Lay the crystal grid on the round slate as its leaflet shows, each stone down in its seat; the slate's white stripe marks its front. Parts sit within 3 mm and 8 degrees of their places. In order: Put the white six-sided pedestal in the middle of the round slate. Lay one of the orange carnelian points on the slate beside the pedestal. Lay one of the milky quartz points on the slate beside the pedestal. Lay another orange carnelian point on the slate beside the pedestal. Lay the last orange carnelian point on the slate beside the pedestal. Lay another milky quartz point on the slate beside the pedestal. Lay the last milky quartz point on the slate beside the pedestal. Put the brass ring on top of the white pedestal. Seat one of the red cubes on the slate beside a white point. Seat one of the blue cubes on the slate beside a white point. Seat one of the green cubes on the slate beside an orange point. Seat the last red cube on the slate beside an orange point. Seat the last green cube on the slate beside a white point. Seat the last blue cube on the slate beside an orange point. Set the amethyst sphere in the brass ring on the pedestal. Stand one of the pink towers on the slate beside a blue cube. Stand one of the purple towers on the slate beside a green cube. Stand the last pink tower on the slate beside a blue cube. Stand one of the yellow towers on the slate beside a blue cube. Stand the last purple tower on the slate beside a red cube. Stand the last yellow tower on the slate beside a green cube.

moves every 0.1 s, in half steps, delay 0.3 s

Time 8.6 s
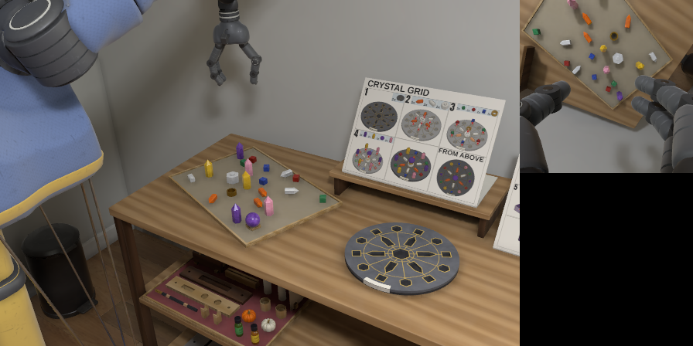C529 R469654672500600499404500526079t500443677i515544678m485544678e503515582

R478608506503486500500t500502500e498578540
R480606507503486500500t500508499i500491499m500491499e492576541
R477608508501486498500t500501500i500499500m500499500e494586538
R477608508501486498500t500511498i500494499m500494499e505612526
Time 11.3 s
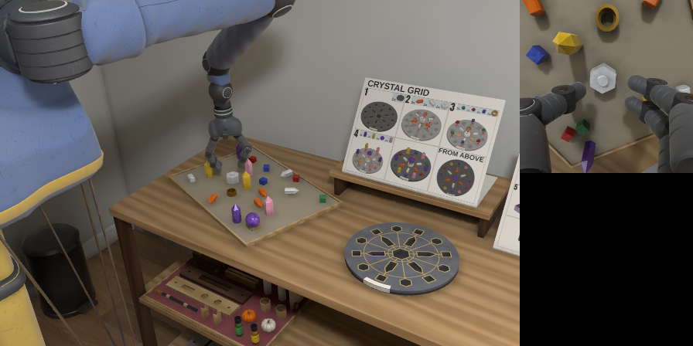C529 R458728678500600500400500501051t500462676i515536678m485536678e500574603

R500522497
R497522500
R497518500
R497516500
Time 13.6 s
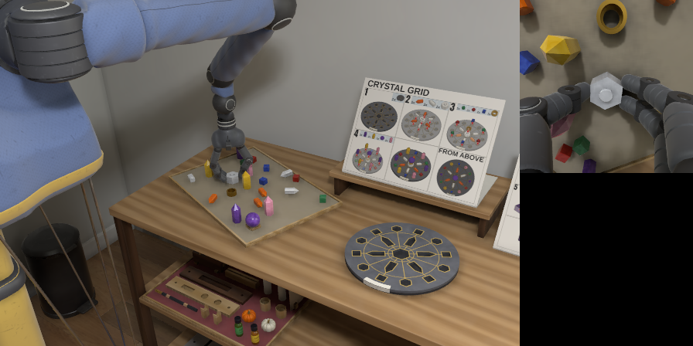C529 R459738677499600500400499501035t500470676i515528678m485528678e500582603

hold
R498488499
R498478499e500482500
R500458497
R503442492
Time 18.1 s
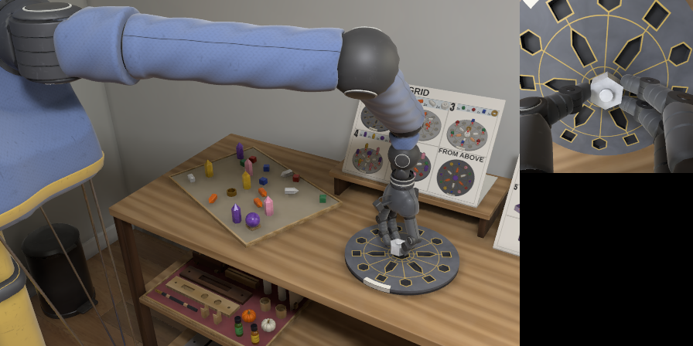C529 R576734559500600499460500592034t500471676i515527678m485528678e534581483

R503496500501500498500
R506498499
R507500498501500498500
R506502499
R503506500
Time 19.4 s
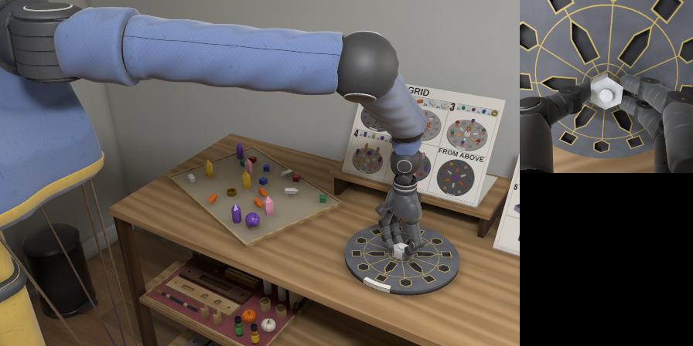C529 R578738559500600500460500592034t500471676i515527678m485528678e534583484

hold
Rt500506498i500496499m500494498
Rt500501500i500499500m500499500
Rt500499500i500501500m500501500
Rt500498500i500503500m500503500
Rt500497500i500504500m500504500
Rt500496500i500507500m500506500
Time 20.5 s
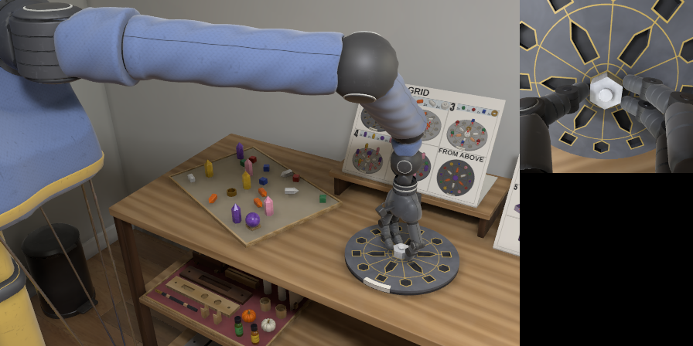C529 R578738559500600500460500592043t500466677i515531678m485531678e534583484

Ri500502501
R497496500i500499501
R497494500i500498500
Ri500498500
Rm500499500
Rm500498500
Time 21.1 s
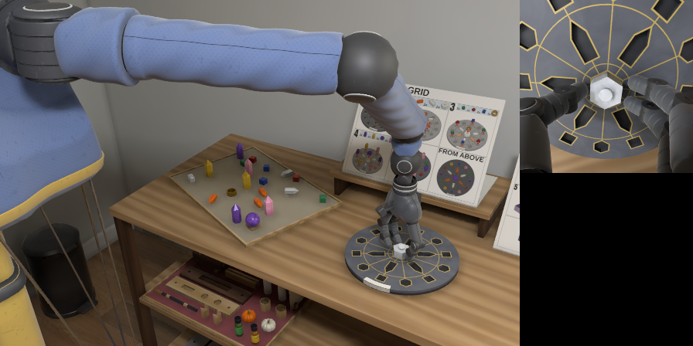C529 R578738559500600500460500592050t500464677i515537678m485536678e534583484

hold
R496492499
R496486499
R497472500
R496454502
R484438511500498500500t500505500i500495500m500494500
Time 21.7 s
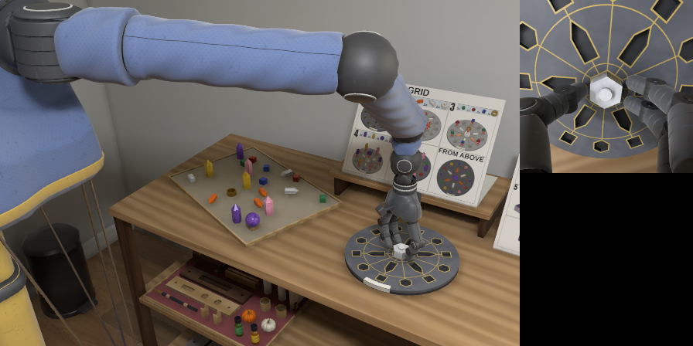C529 R578737559500600500460500592048t500464677i515535678m485535679e534583484

R464430528500496500500e503472500
R445430544500490500500t500505500i500495500m500494500e504472508
R431438556499480502500t500505500i500495500m500495500e506476522
R424450563499472502500t500502499i500498499m500497499e508480533
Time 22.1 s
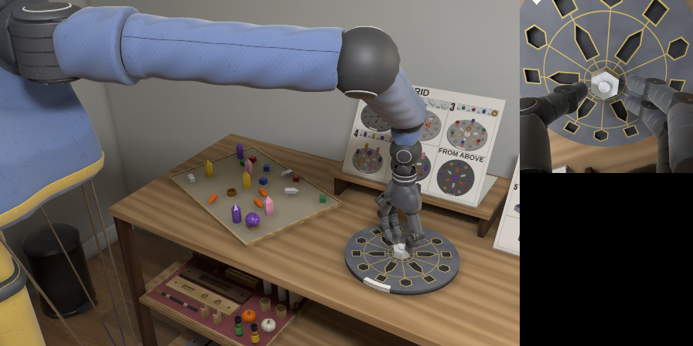C529 R577729560501600500460500592047t500465677i515534678m485534679e534579480

R420462565499466502500t500502500i500498500m500497500e509484542
R420472561499462502500t500503499i500498499m500497499e508488543
R424480556499462502500t500507498i500495499m500495498
R428486554499462502500t500501500i500500501m500499500
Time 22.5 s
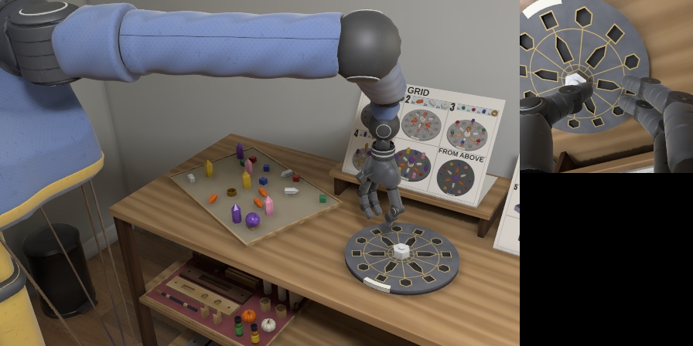C529 R564716571501600501448500586034t500471676i515528678m485527678e534573483

R433492550500464500500t500498501i500500501m500501501
R434494548502464501500e505496544
R434496546500462503500
R436498547499462502500
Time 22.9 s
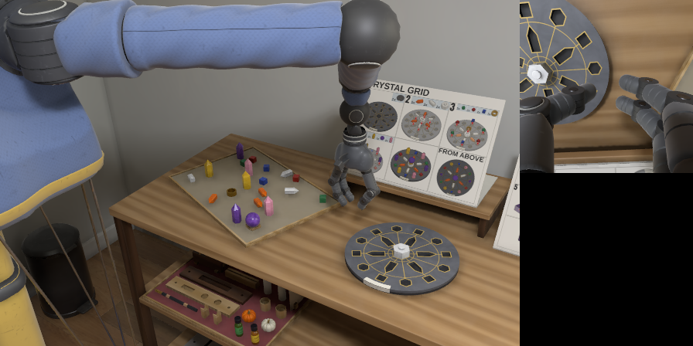C529 R548712583501600500427501568026t500476675i515525677m485524677e536570491

R434500546500462500500
R434498548500462500500e501500556
R434496548500462500500e500494560
R432496549500464500500e498498563
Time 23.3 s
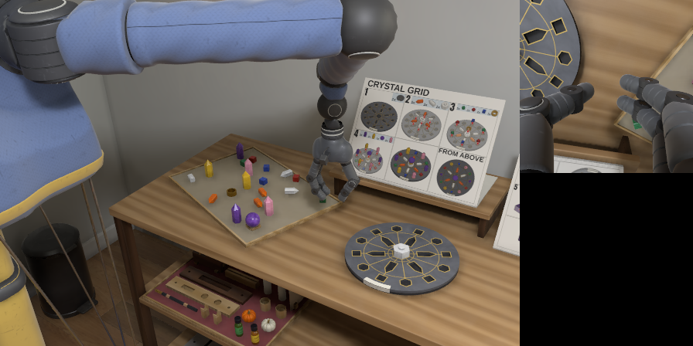C529 R536712592500600500412500548031t500473676i515526678m485526678e537570501

R429498549502464501500e496500562
R426500553500462503500
R427500555500462500500
R423508557500462500500
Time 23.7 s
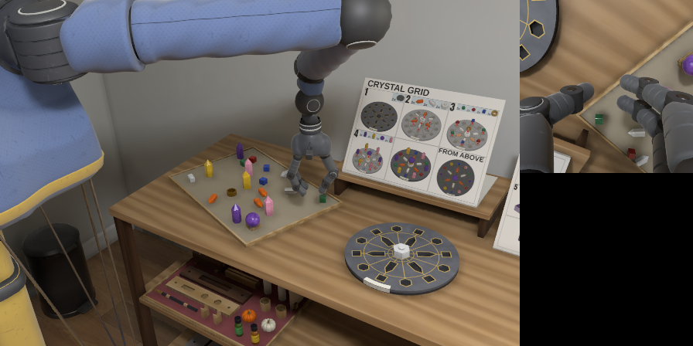C529 R521712604501600500402501519031t500472676i515526678m485526678e537568514

R420512561500462500500e486512587
R418520561500464500500e483514590
R418530561500466500500
R422540559500472500500
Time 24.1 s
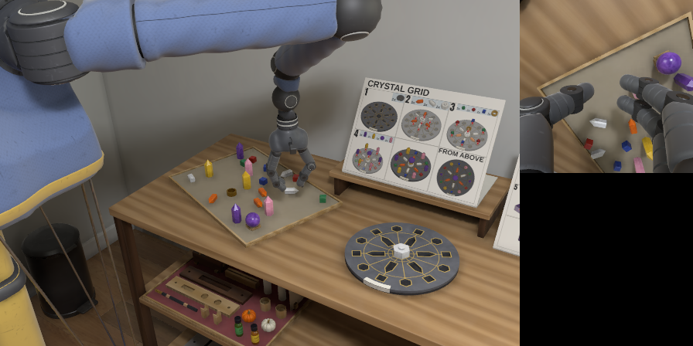C529 R506713616500600500400500491031t500472676i515526678m485526678e535569530

R431546553502480501500e473538580
R444552543502488501500
R461550529
R475542517
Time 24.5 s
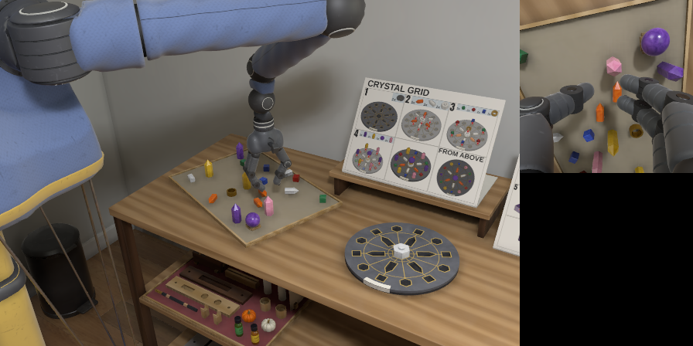C529 R489720629500600499406500467031t500472676i515526678m485526678e530574550

R487528508
R493516502
R496506499
hold
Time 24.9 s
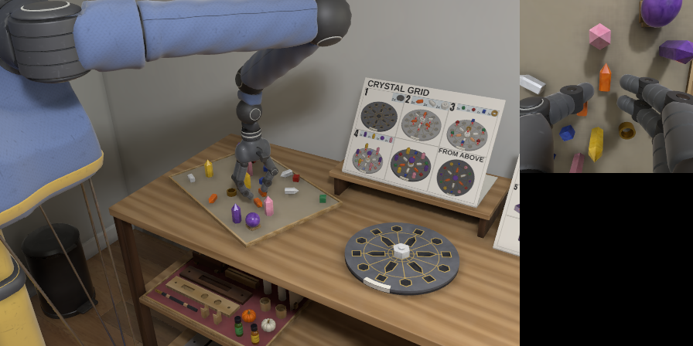C529 R480731636500600499408500462031t500472676i515526678m485526678e526582561

hold
R500498500
R503502500
R505504496
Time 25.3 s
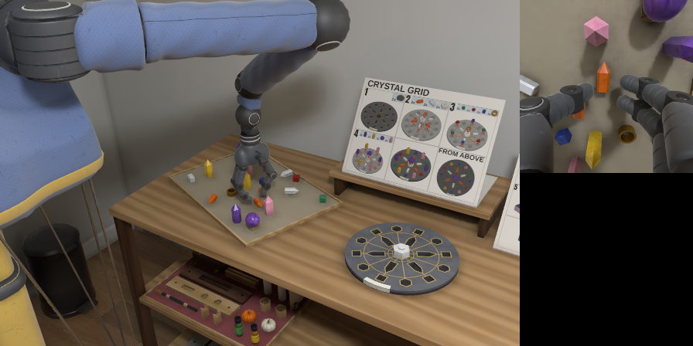C529 R479734636500600500408500462031t500472676i515526678m485526678e526584562

R504506495
R502506497
R500508500
R499508502
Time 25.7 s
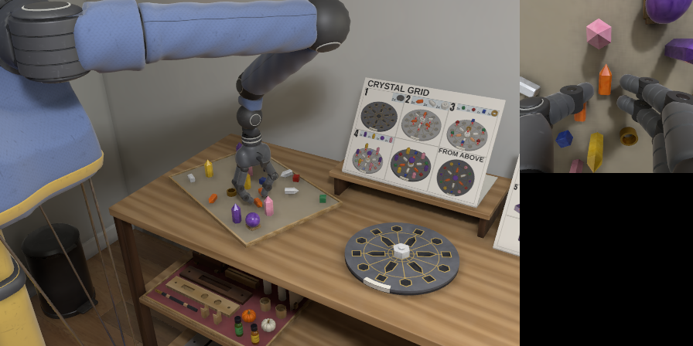C529 R481735636500600500408500462031t500472676i515526678m485526678e526584561

R497510500
R497510500
R498508499
R497506498
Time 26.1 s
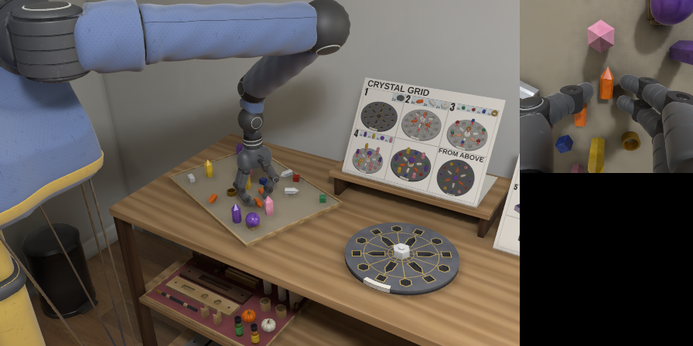C529 R481737636500600500407500462031t500472676i515526678m485526678e526586561

R497506498
R497504500
R497502500
R497498500
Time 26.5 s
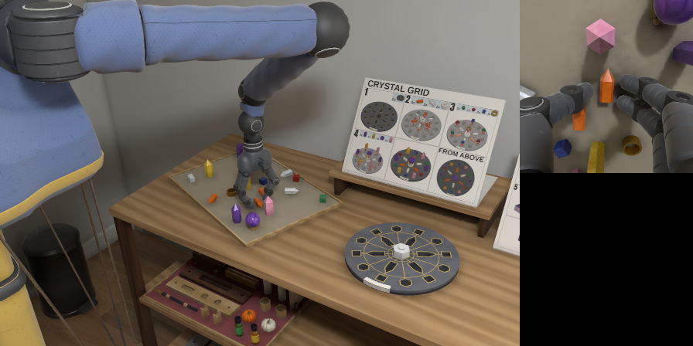C529 R481739636500600500408500462031t500472676i515526678m485526678e525587561

Rm500501500
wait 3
Rm500501500
R497496500
R497494500
R497494500t500504500i500496500m500496500
Rt500505500i500495500m500495500
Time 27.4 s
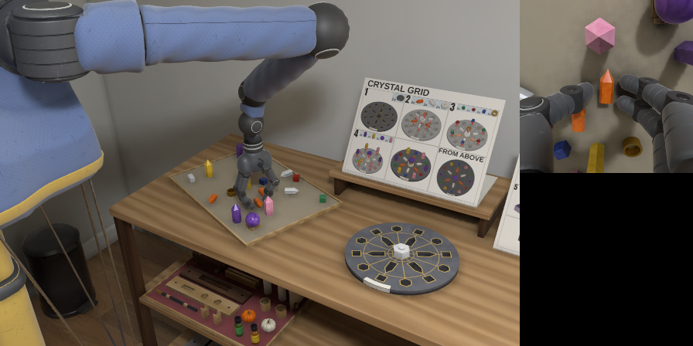C529 R481740636500600500407500462031t500472676i515526678m485526678e525588561

Ri500495500m500495500
Rt500505500i500495500m500495500
Rt500505500i500495500m500495500
Ri500495500m500495500
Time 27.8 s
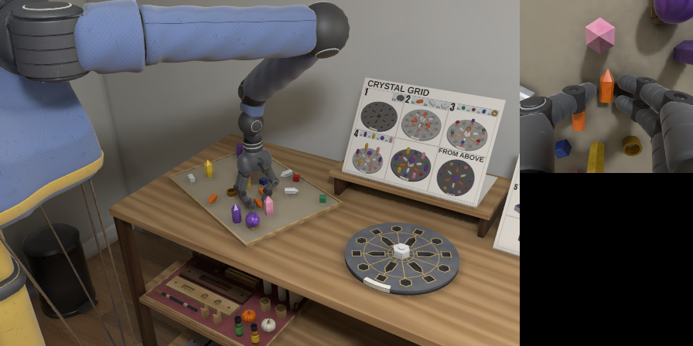C529 R481739636500600500408500462024t500476676i515523678m485523678e525588561

Rt500505500i500495500m500495500
Rt500502499i500498499m500499499
Rt500505498i500496498m500497498
Rt500508496i500494497m500494497
hold
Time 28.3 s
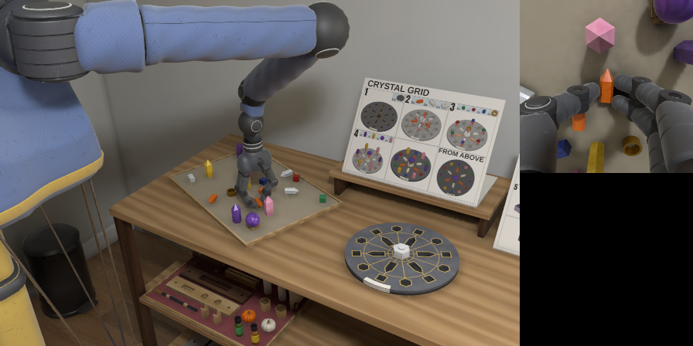C529 R481739636500600500407500462015t500480677i515518679m485518679e525588561

Rt500508497i500494498
Rm500493498
hold
hold
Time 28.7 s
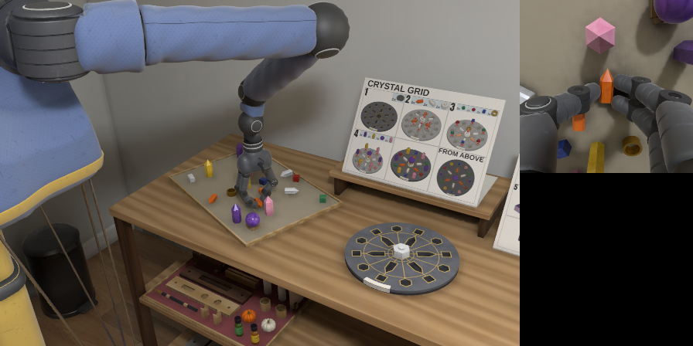C529 R481739636500600500407500462014t500481676i515517678m485518678e525588561

R497488500
R498476499
R506456499
R516440499
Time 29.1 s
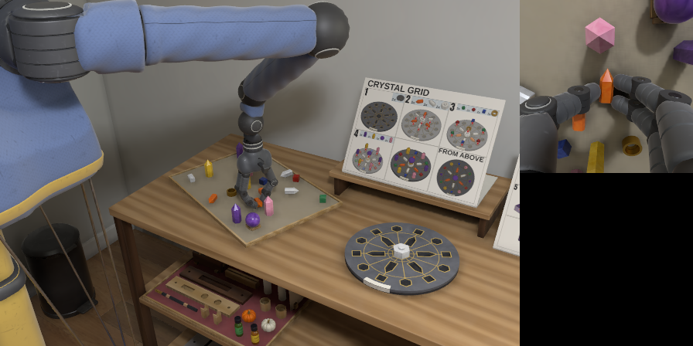C529 R481739636500600500407500462014t500481676i515517678m485518678e525588561

R537426497
R556424489e517442463
R575428476
R583440462
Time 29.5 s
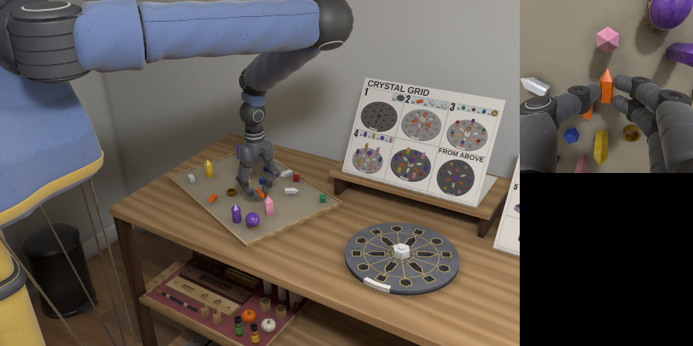C529 R484729636500600500407500462014t500481676i515517678m485518678e527583559

R586454447
R585470436e518474421
R581480431e516486417
R576486427e518514399
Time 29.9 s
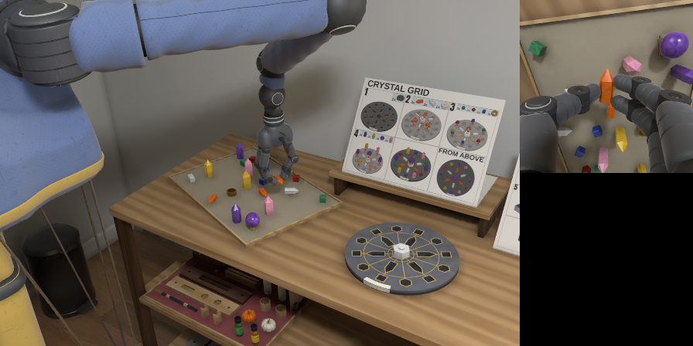C529 R500716630500600501408500462014t500481676i515517678m485517678e532571546

R577492420498500499500e516524395
R578492418e510508403
R577496420e505498416
R575496421e502494420
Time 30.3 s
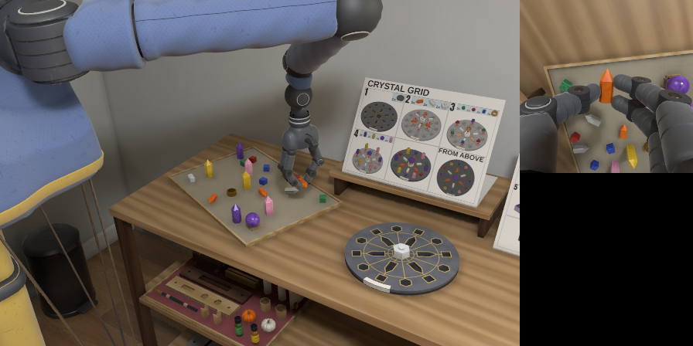C529 R518712614500600500408500462014t500481676i515517678m485517678e536568526

R575496421e500494423
R575496421e497516416
R578496421e495528416
R578500421e493522428
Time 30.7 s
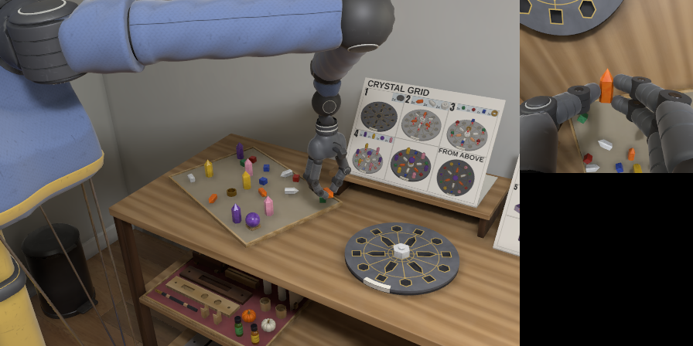C529 R535712597500600500408500462014t500481676i515517678m485517678e537568507

R580502422e493506442
R577508423e491506448
R574514423e492510454
R573524422e491514461
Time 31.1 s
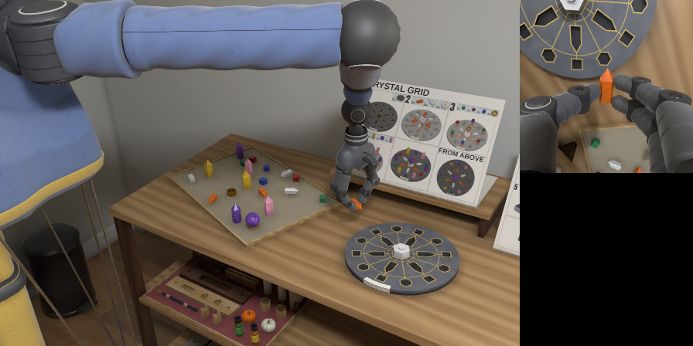C529 R550712582500600500408500462014t500481676i515517678m485517678e535571489

R571532423e493518470
R567540423e494518478
R558550428e497522490
R548552438
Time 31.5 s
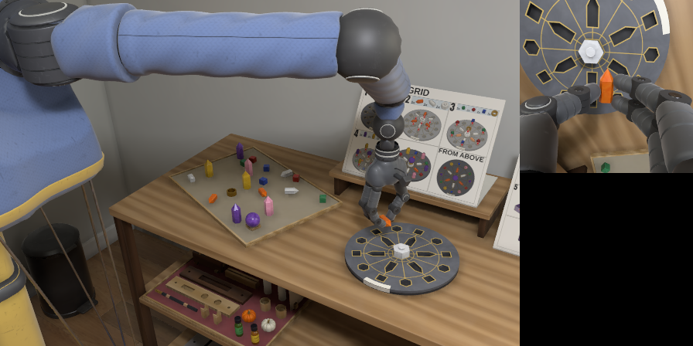C529 R569717563500600500408500462014t500481676i515517678m485517678e533572479

R536548455
R523544469
R510532483
R502520494
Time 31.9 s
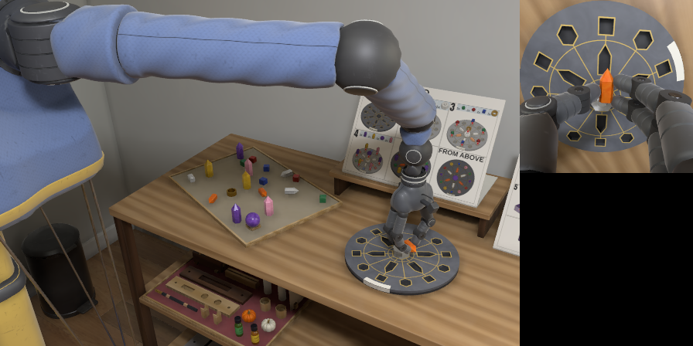C529 R581728549500600500408500462014t500481676i515517678m485517678e533576475

R498506499
hold
hold
hold
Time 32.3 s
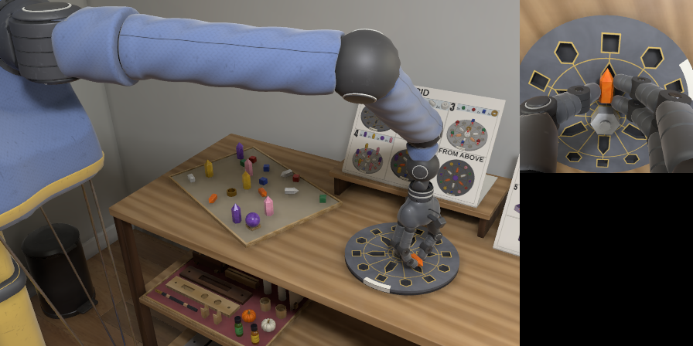C529 R584735546500600500408500462014t500481676i515517678m485517678e533580476

R497498500
R496502499502500501500
R494504498
R495504496
R496504499
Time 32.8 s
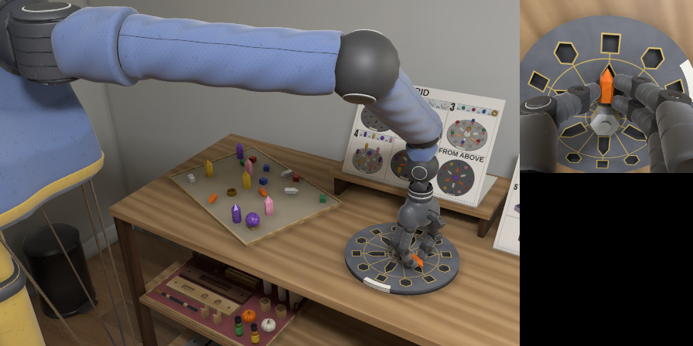C529 R584735546501600500408501462014t500481676i515517678m485517678e533580476

R497502500
R497500500
R497500500
hold
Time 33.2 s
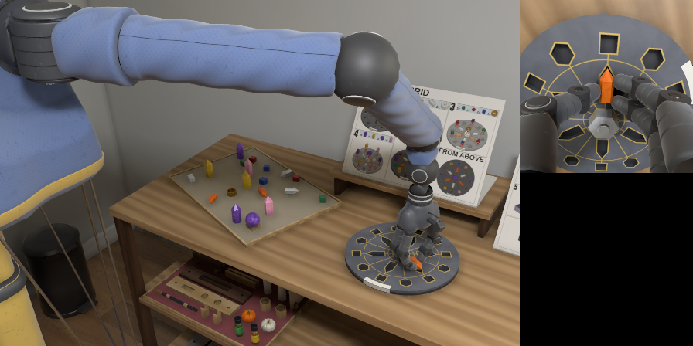C529 R584737545500600500408500462014t500481676i515517678m485517678e532581476

R497498500
R497496500
hold
hold
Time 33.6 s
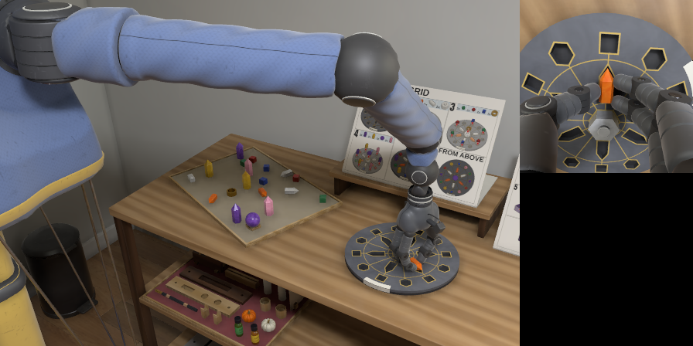C529 R584738545500600500408500462013t500482676i515518678m485518678e533582477

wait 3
Rt500504499i500497499m500497499
Rt500501500i500499500m500499500
Rt500498500i500502500m500502500
Rt500497500i500503500m500503500
Rt500496500i500504500m500504500
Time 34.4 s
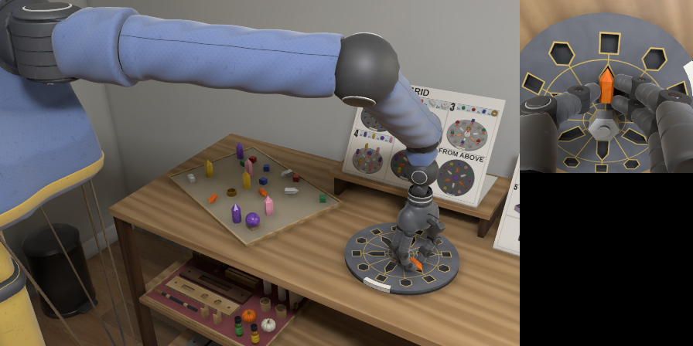C529 R584738545500600500408500462014t500481676i515518678m485518678e533582477

Rt500496500i500504500m500504500
R497496498t500496500
hold
Rt500499500
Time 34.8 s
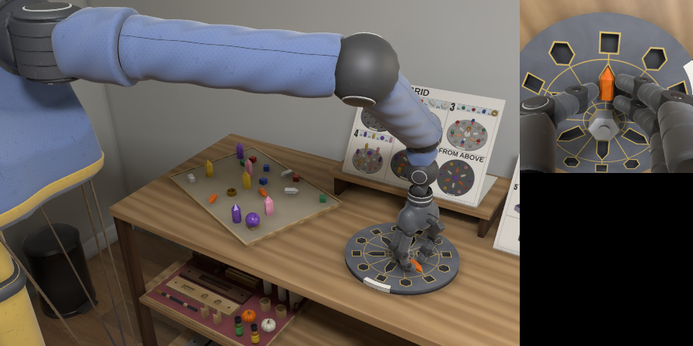C529 R584738546500600500408500462021t500478676i515521678m485521678e533582477

Rt500501500
hold
R497494500
R497492500
Rt500499500
Ri500501500
hold
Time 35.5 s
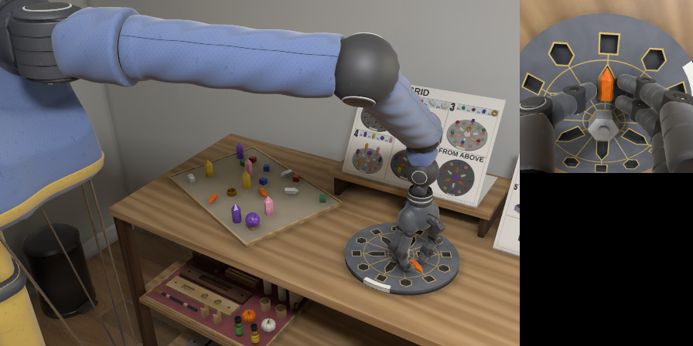C529 R584738545500600500408500462025t500476676i515523678m485523678e532582476

Rm500501500
R497492500t500499500
R497484500
R494468505t500497500i500502500m500502500
R488450513
R476440529499496502500
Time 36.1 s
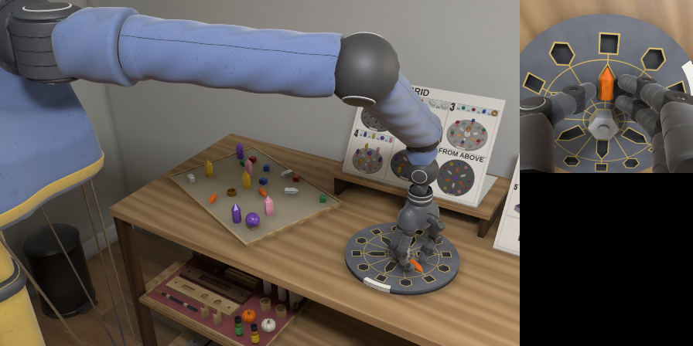C529 R584737545500600500408500462026t500475676i515524678m485524678e532581476

R460436550499492502500
R448438571499486502500
R442444579500482500500e511478538
R435456584499478502500e512482551
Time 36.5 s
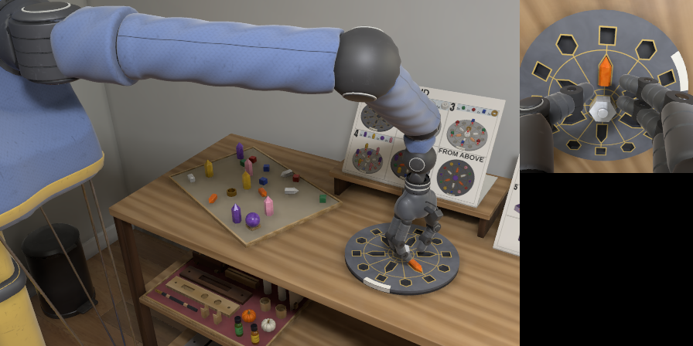C529 R581728548500600501408500461031t500472676i515526678m485526678e532578474

R434464586499474502500e513484560
R432474589500470500500
R432482589500468500500
R429490589499466502500
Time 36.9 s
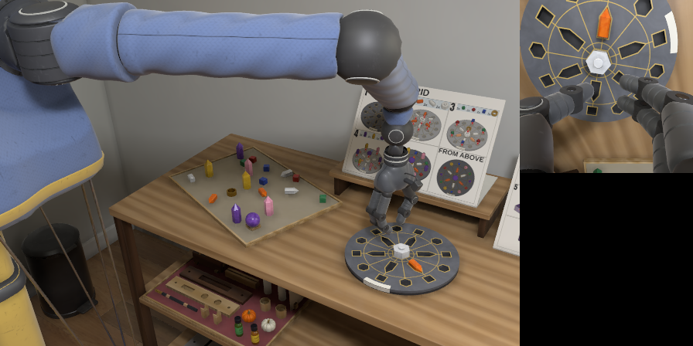C529 R572718562500600501412500452031t500472676i515526678m485526678e534572479

R429492589499464502500e511498583
R431494591500464500500e507496585
R431494591500466500500e504500585
R429496589500466500500e501504586
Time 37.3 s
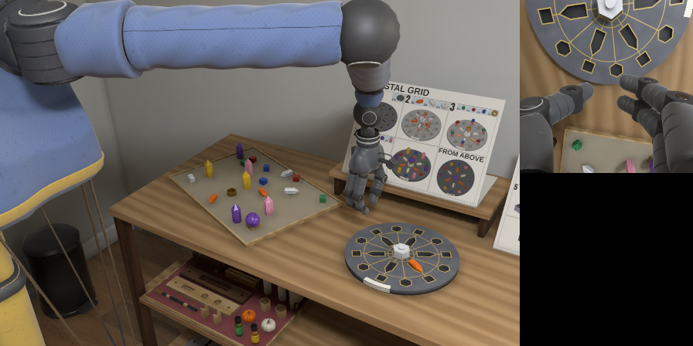C529 R556714584500600500428500431031t500472676i515526678m485526678e536571493

R431496591502466501500e497500588
R432496592502468501500
R432500592500470500500
R431506591500472500500
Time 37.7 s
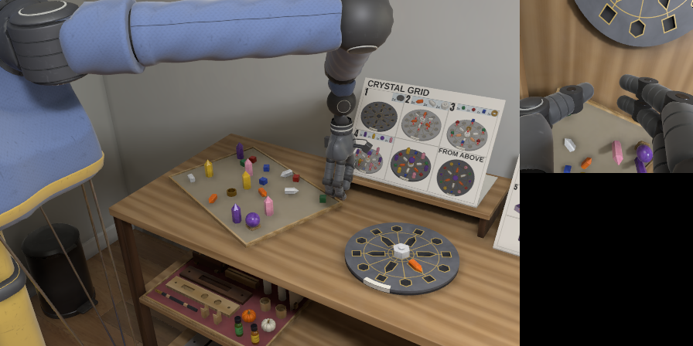C529 R541713603500600499448499415031t500472676i515526678m485526678e537570511

R432512589500472500500
R435520588500474500500e478518601
R435530588502478501500e475524598
R439538582502482501500e472532591
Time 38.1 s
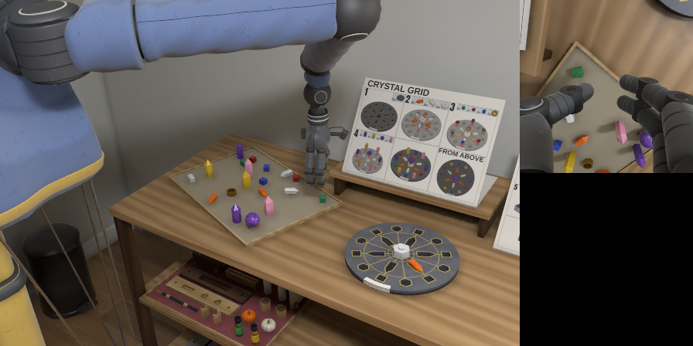C529 R527714623500600499468499405031t500472676i515526678m485526678e535570531

R445546571501486498500e471542583
R454548558501492498500e473544567
R468550541e477542548
R482540524
